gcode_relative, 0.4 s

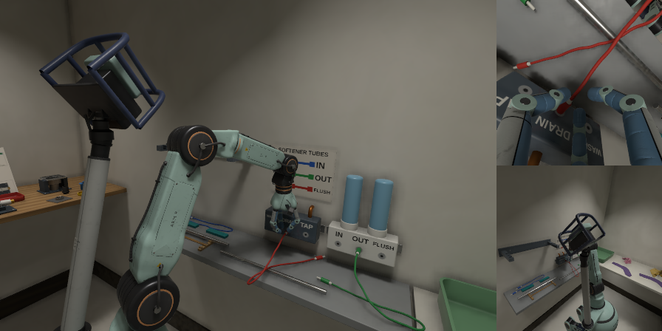R 455 -141 139, 12 -1 -99, -16 99 -3, 26, tips 0 -21 146, 19 11 147, -18 11 147. Base. Camera -346 -463 542, 84 51 -19, 52 -85 4

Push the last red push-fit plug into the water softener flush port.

G91 G1 X-0.4 Y-20.0 Z4.2 A1.6 B2.4 C-15.5 S26.8
